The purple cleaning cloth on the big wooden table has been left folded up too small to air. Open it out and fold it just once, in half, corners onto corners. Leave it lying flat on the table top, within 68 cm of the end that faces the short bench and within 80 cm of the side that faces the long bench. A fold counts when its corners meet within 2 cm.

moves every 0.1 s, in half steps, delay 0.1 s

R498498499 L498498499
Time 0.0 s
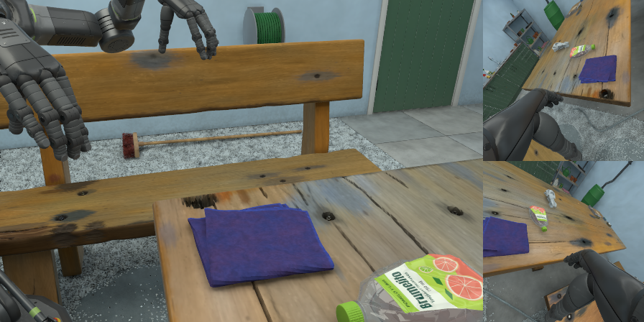C525 R440549372500600500586500449096t515488623i521606624m504606625r487607622l472604602e360520334 L469547488500600500414500551096t515512623i521394624m504394625r487393622l472396602e414545552

R498506499 L498504499
R498518499e503512497 L499516498e501514502
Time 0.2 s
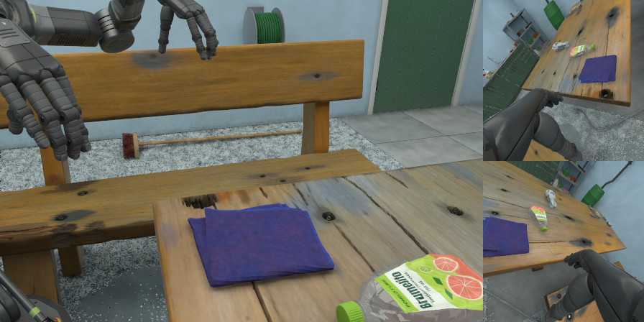C525 R441549372500600500586500449096t515488623i521606624m504606625r487607622l472604602e360520334 L469547488500600500414500551096t515512623i521394624m504394625r487393622l472396602e414545552

R498528499e507520494 L499526498e501522504
R498522499e507518494 L498522499e503524503
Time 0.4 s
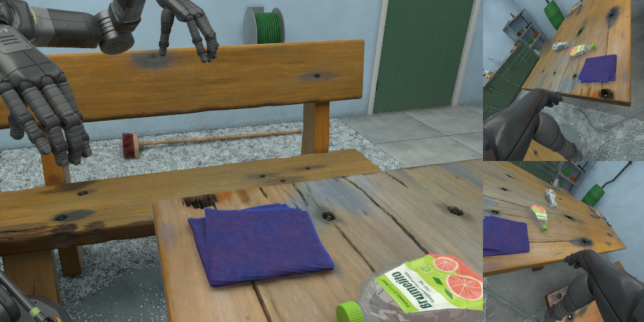C525 R440552372500600500586500449096t515488623i521606624m504606625r487607622l472604602e360521334 L470549488500600500414500551096t515512623i521394624m504394625r487393622l472396602e414546552

hold
L494494502
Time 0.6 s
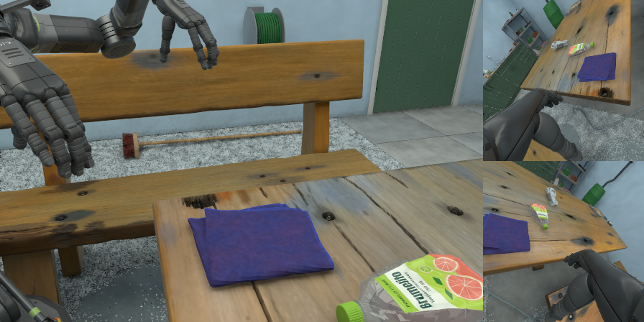C525 R441554371500600500586500449096t515488623i521606624m504606625r487607622l472604602e361524333 L470552487499600500414500551096t515512623i521394624m504394625r487393622l472396602e414549552

L494496502
R496504499 L496504499
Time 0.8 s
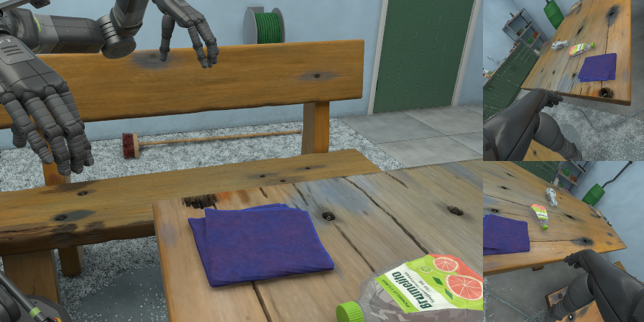C525 R441553372500600500586500449096t515488623i521606624m504606625r487607622l472604602e361523333 L469551488500600500414500551096t515512623i521394624m504394625r487393622l472396602e414549552

R498508499 L498506499
R499508498e504510499 L499506498e502508499
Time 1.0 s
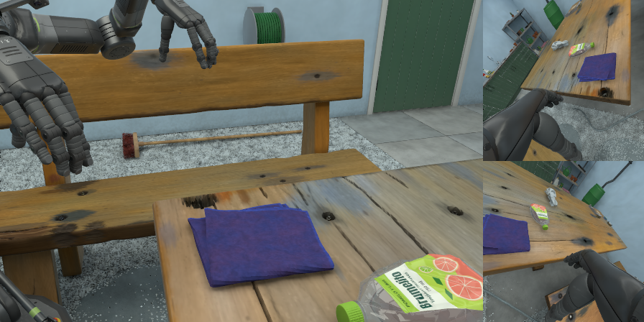C525 R440554372500600500586500449096t515488623i521606624m504606625r487607622l472604602e360523333 L469552488500600500414500551096t515512623i521394624m504394625r487393622l472396602e414550552

R498506499e506508500 L498506499
R498508501e506508500 L498506499
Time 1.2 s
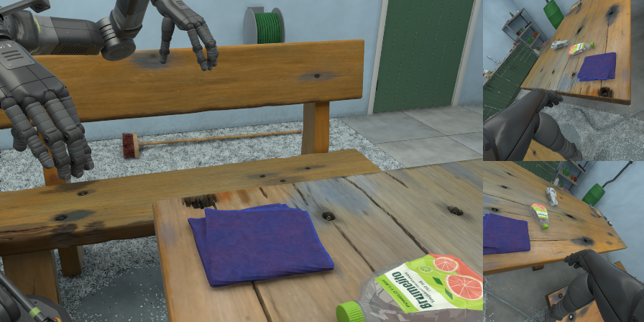C525 R441555372500600500586500449096t515488623i521606624m504606625r487607622l472604602e361524333 L470553488500600500414500551096t515512623i521394624m504394625r487393622l472396602e414551552

R498506501e504508499 L498506499
R496506499e506512500 L496506499
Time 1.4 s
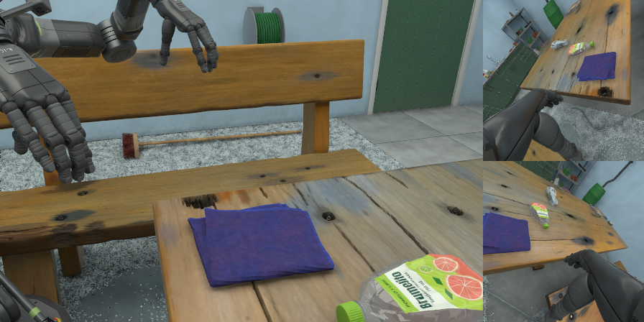C525 R441556372500600500586500449096t515488623i521606624m504606625r487607622l472604602e361525333 L470554488500600500414500551096t515512623i521394624m504394625r487393622l472396602e414552552

R496506499 L496506499
R498506499e504508499 L498506499e502510499
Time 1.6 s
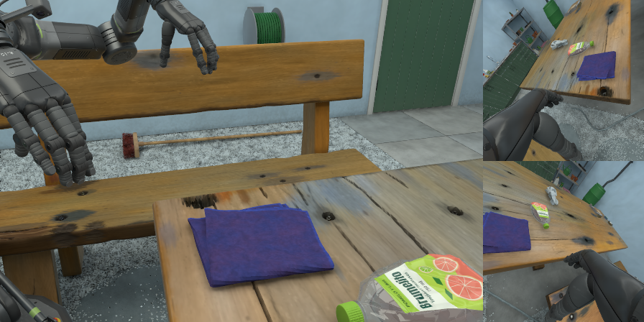C525 R440557372500600500586500449096t515488623i521606624m504606625r487607622l472604602e361527332 L469555488500600500414500551096t515512623i521394624m504394625r487393622l472396602e415553552

R498506499e504508499 L498506501
R498506499 L498504501
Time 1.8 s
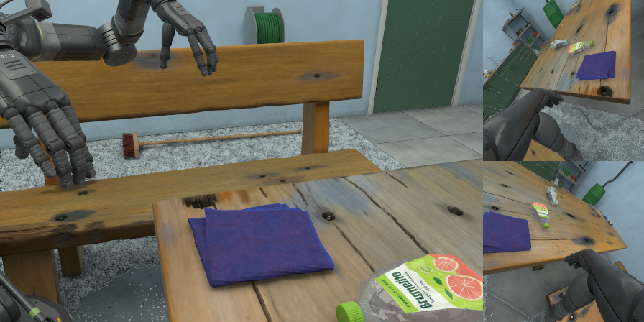C525 R441558372500600500586500449096t515488623i521606624m504606625r487607622l472604602e361527332 L469556487500600500414500551096t515512623i521394624m504394625r487393622l472396602e415554552

R498502501 L498500499
L496502499
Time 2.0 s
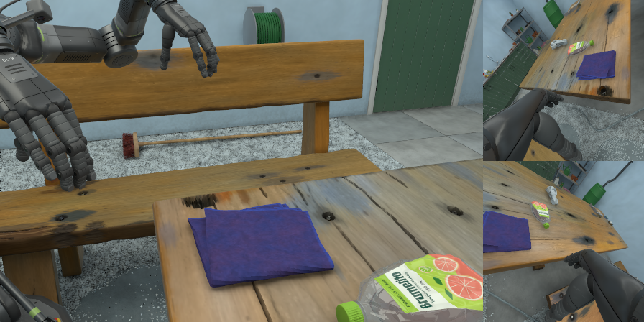C525 R441558372500600500586500449096t515488623i521606624m504606625r487607622l472604602e362528332 L470556488500600500414500551096t515512623i521394624m504394625r487393622l472396602e415556552

Re502504499 Le502506499
hold
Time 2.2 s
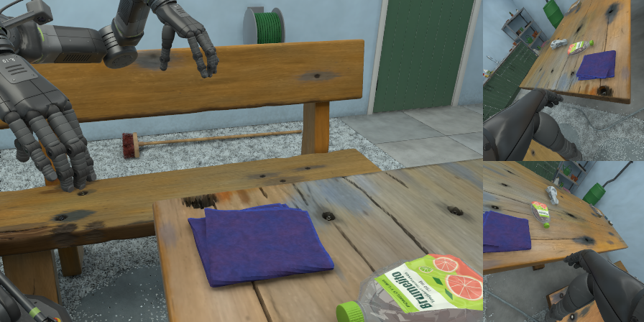C525 R441559372500600500586500449096t515488623i521606624m504606625r487607622l472604602e362528332 L469557488500600500414500551096t515512623i521394624m504394625r487393622l472396602e415556551

hold
hold
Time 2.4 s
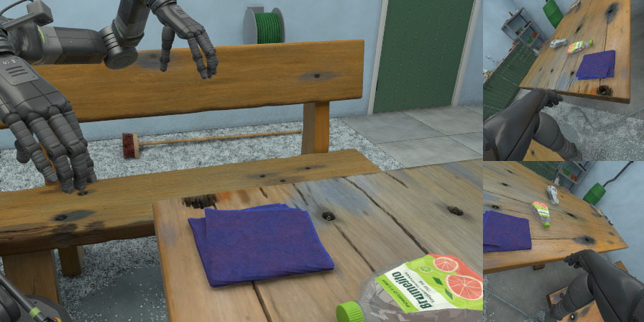C525 R441559372500600500586500449096t515488623i521606624m504606625r487607622l472604602e362529332 L469557488500600500414500551096t515512623i521394624m504394625r487393622l472396602e415557551

hold
R496498499
R495498497 L499498498t500499500i500501500m500502500r500502500l500501501
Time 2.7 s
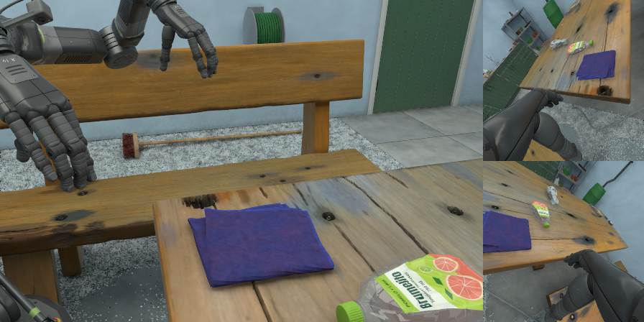C525 R440559372500600500586500449096t515488623i521606624m504606625r487607622l472604602e362529332 L469557488500600500414500551096t515512623i521394624m504394625r487393622l472396602e415556552

R489498482 L508504479500504500500t500493501i500507501m500507500r500507500l500505503
R477498463 L519514457500508500500t500488501i500512501m500512500r500512500l500508504e512472497
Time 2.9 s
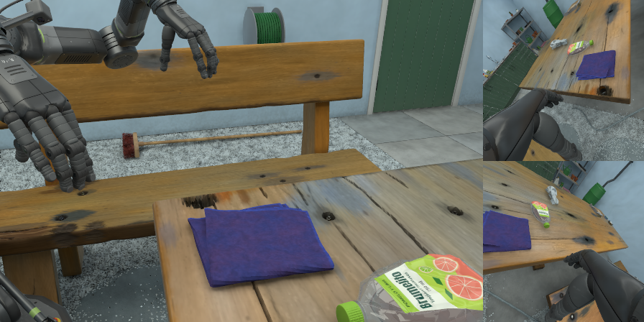C525 R440559371500600500586500449096t515488623i521606624m504606625r487607622l472604602e362529331 L470557487500600500414500551096t515511623i521396625m504395625r487395622l472397603e415556552

R468498449 L528526438500512500500t500492501i500507501m500512500r500512500l501508504e537506468
R467500443 L534530423499516498500t500494500i500505500m500505500r500505500l500502501
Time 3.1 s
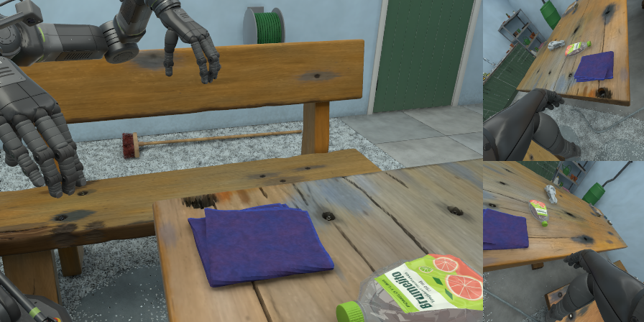C525 R438559367500600500586500449096t515488623i521606624m504606625r487607622l472604602e359529329 L472559482499600500416499554084t515503624i521404625m504403625r487403622l472402606e416553552

R466500441 L541534411499520498500t500498500i500501500m500499500r500503500l500502501
R464498440 L543536406499520498500t500489501i500505500m500501500l500503501
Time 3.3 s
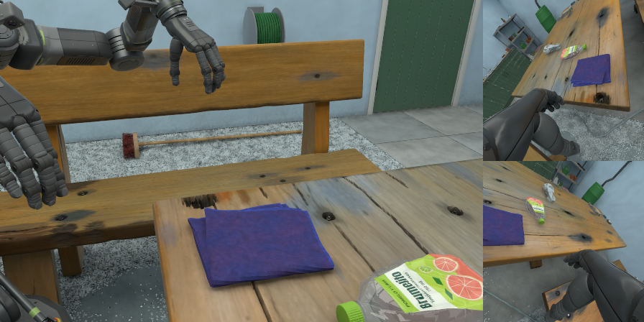C525 R434559361500600500586500449096t515488623i521606624m504606625r487607622l472604602e354530326 L476563474500600500419500559079t515500624i521406626m504407625r488406622l472404606e422557546

R466498447 L542536408500518500500t500498500i500502500m500503500l500502501
R470498455 L542536408500518500500t500493500i500503500m500503500l500501501
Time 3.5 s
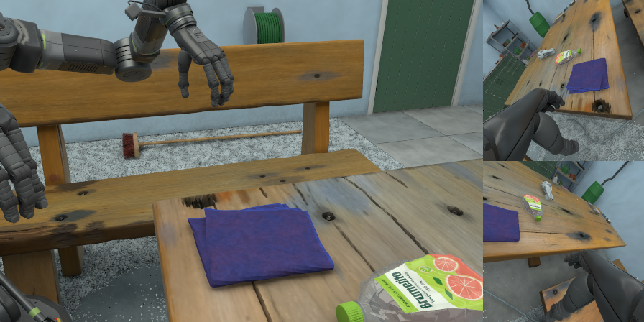C525 R431559355500600500586500449096t515488623i521606624m504606625r487607622l472604602e349531322 L481567464499600500424500565073t515495625i521408626m504407625r488408622l472406607e428562537

R479496471 L542536408499520498500t500503500i500500499
R490498486 L542538408499520498500t500503500i500499500
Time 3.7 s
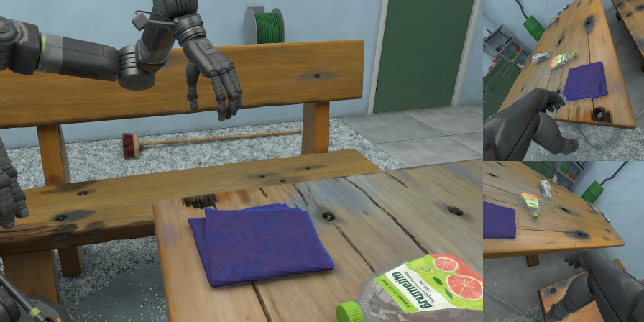C525 R428559351500600500586500449096t515488623i521606624m504606625r487607622l472604602e345531320 L485571455499600500428499570070t515494625i521409626m504408625r488408622l472406608e433565528

R497498497 L544538410499518498500i500499500e528524411
L544538410499518498500e525520407
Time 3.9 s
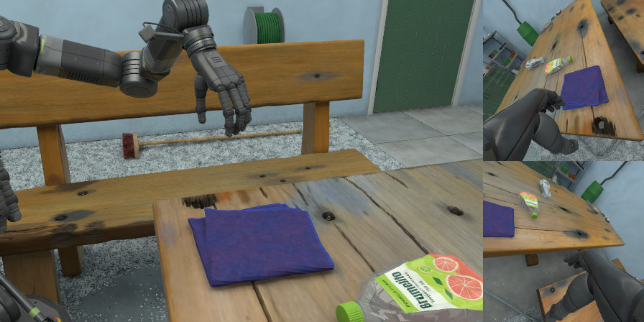C525 R428559350500600500586500449096t515488623i521606624m504606625r487607622l472604602e343531319 L490575445499600500433499575073t515497625i521408625m504408625r488408622l472407608e436568519

L544538408499518498500
L542538408499518498500
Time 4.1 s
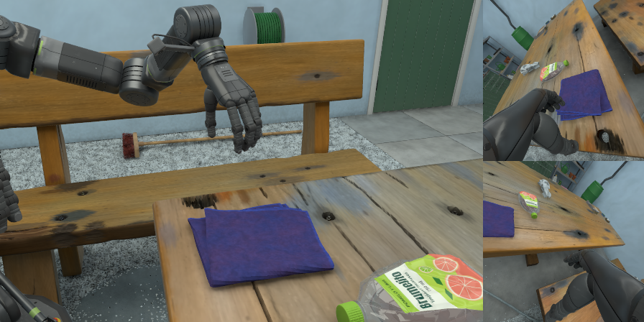C525 R428559350500600500586500449096t515488623i521606624m504606625r487607622l472604602e343531319 L494579436499600501439499579074t515497625i521409625m504408625r488408622l472407608e439570509

L541542411499520498500
L540552415499522498500
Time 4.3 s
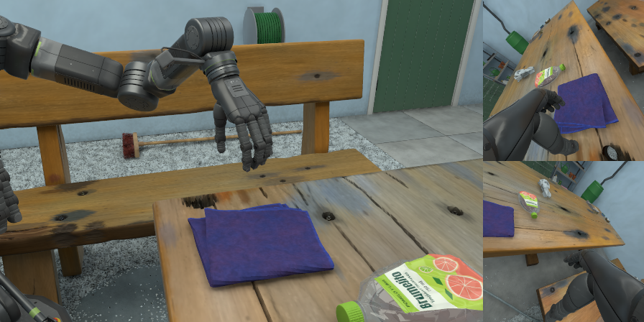C525 R428559350500600500586500449096t515488623i521606624m504606625r487607622l472604602e343531319 L499583426499600501444499583074t515497625i521409625m504408625r488408622l472407608e441570500

L537562427498522499500
L533570434498522499500
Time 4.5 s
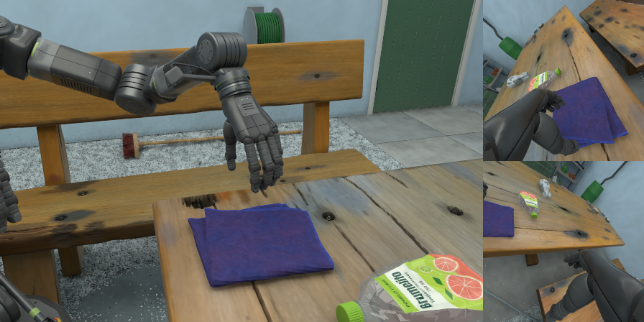C525 R428559350500600500586500449096t515488623i521606624m504606625r487607622l472604602e343531319 L503589417499600501451499587074t515497625i521409625m504409625r488408622l472407608e442569491

L526564447499520498500
L520552461499516498500
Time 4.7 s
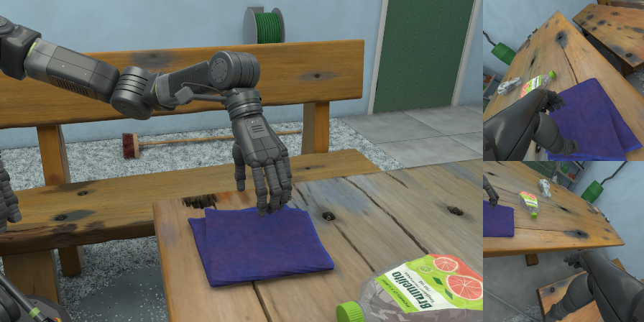C525 R428559350500600500586500449096t515488623i521606624m504606625r487607622l472604602e343531319 L506596410499600501458499591074t515497625i521409625m504409625r488408622l472407608e442569484

L510530478
L504512493498504499500
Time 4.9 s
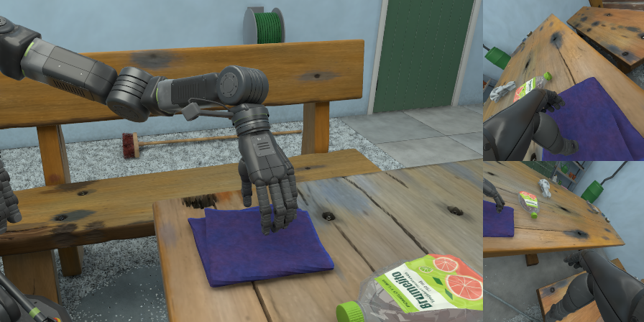C525 R428559350500600500586500449096t515488623i521606624m504606625r487607622l472604602e343531319 L508601407500600501463499593074t515497625i521409625m504409625r488408622l472407608e442568477

hold
hold
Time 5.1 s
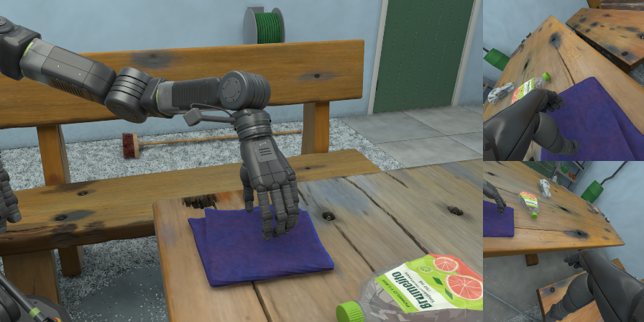C525 R428559350500600500586500449096t515488623i521606624m504606625r487607622l472604602e343531319 L508602406500600500464500593074t515497625i521409625m504409625r488408622l472407608e442568476

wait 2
L498498501
R496496501 L496496501
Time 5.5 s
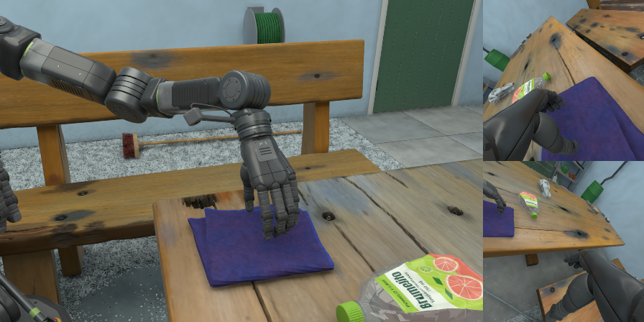C525 R428559350500600500586500449096t515488623i521606624m504606625r487607622l472604602e343531319 L508602406500600500464500593074t515497625i521409625m504409625r488408622l472407608e442568476

hold
hold
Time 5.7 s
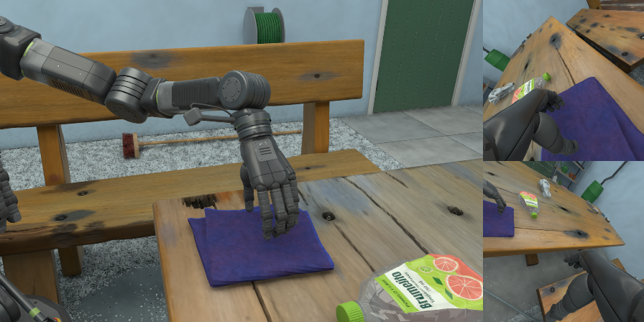C525 R427559350500600500586500449096t515488623i521606624m504606625r487607622l472604602e343531319 L508602406500600500464500593074t515497625i521409625m504409625r488408622l472407608e441568476

L499496502
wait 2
L498508501
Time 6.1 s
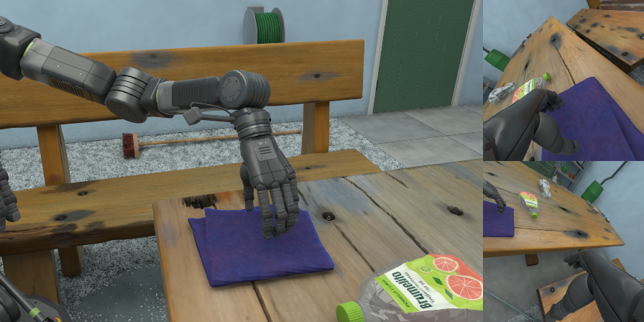C525 R427559350500600500586500449096t515488623i521606624m504606625r487607622l472604602e343531319 L508602406500600500464500593074t515497625i521409625m504409625r488408622l472407608e442568476

L496520501
L496528501
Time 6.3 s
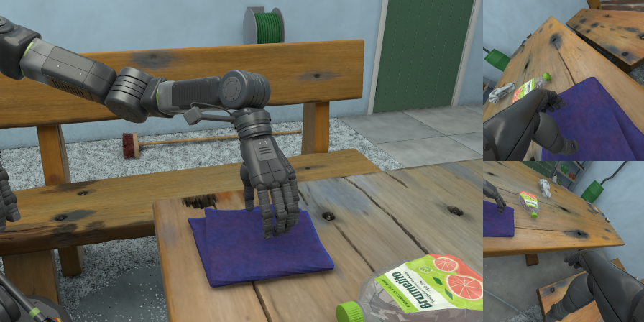C525 R427559350500600500586500449096t515488623i521606624m504606625r487607622l472604602e343531319 L508602406500600500464500593074t515497625i521409625m504409625r488408622l472407608e441568476

L496526499500498500500
L498526499
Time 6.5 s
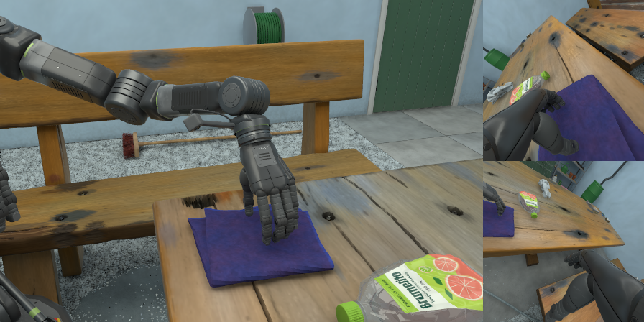C525 R427559350500600500586500449096t515488623i521606624m504606625r487607622l472604602e343531319 L508605406500600500464500593074t515497625i521409625m504409625r488408622l472407608e441570476

L498522499
L496514501
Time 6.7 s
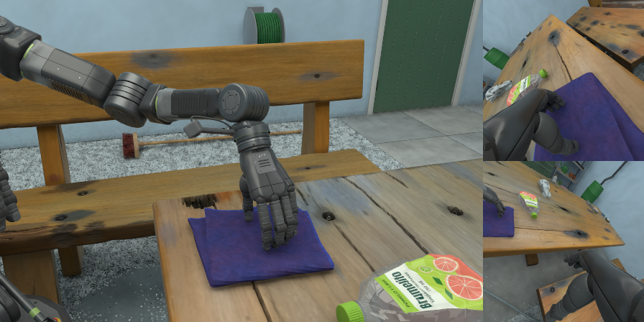C525 R427559350500600500586500449096t515488623i521606624m504606625r487607622l472604602e343531319 L508608406500600500463500593074t515497625i521409625m504409625r488408622l472407608e440571476

hold
hold
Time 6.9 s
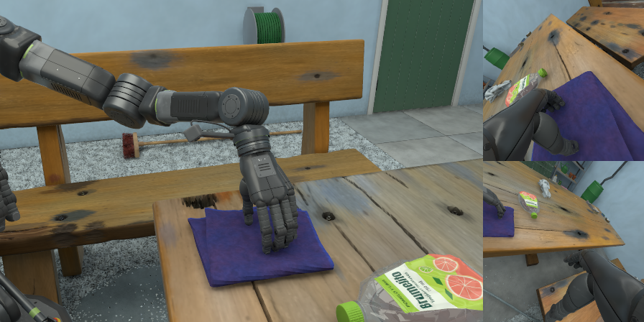C525 R427558350500600500586500449096t515488623i521606624m504606625r487607622l472604602e343531319 L508609406501600500463501593074t515498625i521409625m504409625r488408622l472407608e440571476

hold
L493502504501488502500
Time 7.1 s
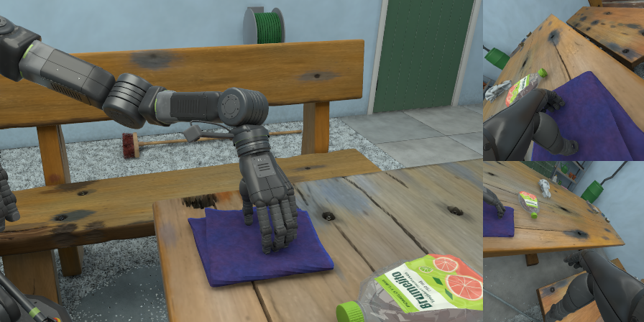C525 R427559350500600500586500449096t515488623i521606624m504606625r487607622l472604602e343531319 L508609406501600500463501593074t515498625i521409625m504409625r488408622l472407608e440571476

L488498508501476502500t500500499
L485498513501468502500
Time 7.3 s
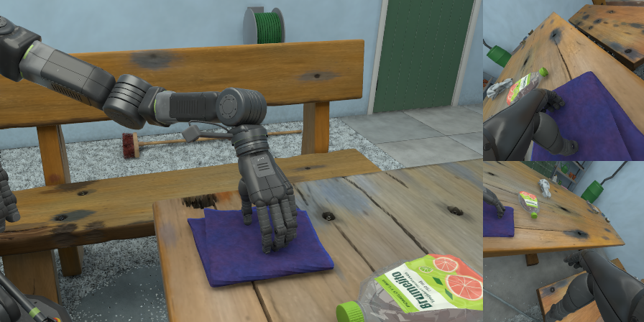C525 R427559350500600500586500449096t515488623i521606624m504606625r487607622l472604602e343531319 L507609406500600500458500591074t514498625i521409625m504408625r488408622l472407608e440572477

L486500515500464500500
L485500513500460500500
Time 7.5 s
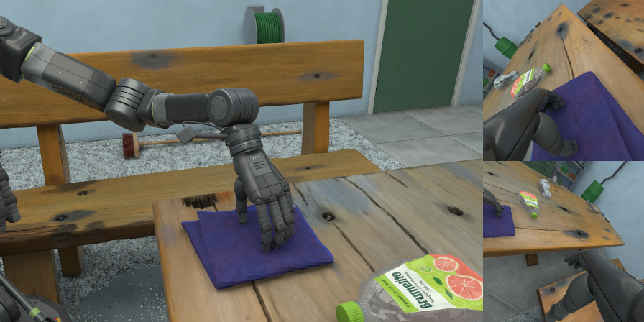C525 R427559350500600500586500449096t515488623i521606624m504606625r487607622l472604602e343531319 L506609407500600500448500585074t514497624i521408625m504408625r488408622l472407608e439575480

L485500513500460500500t501500500
L485500513502460501500
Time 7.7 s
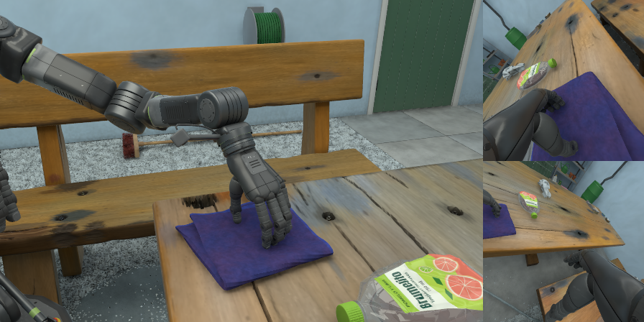C525 R427559350500600500586500449096t515488623i521606624m504606625r487607622l472604602e343531319 L505609408500600499437501577074t514498624i521408625m504408625r488408622l472407608e438577483

L485500513502460501500t502500501
L483500513500460500500t502501501
